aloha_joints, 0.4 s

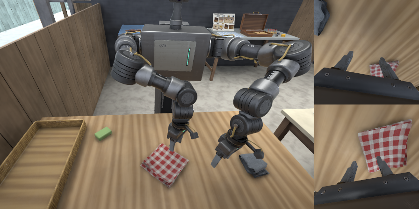R joints 96 -6 -112 89 -69 5 -49, 481 20 72, 4 -3 -100, 80 -59 5, 58. L joints 105 23 -123 88 -56 17 11, 583 197 115, 1 -13 -99, 57 -81 11, 77. Torso joints 727. Base. Camera 966 -69 683, -79 -1 -61, -4 100 3
[1.836, 0.404, -2.149, 1.542, -0.983, 0.304, 0.200, 0.70, 1.682, -0.111, -1.955, 1.550, -1.212, 0.079, -0.848, 0.52, 0.727, 0.000, 0.000, 0.000]

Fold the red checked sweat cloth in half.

[1.862, 0.608, -2.189, 1.656, -1.052, 0.232, -0.129, 0.84, 1.682, -0.109, -1.955, 1.551, -1.211, 0.078, -0.850, 0.52, 0.727, 0.000, 0.000, 0.000]
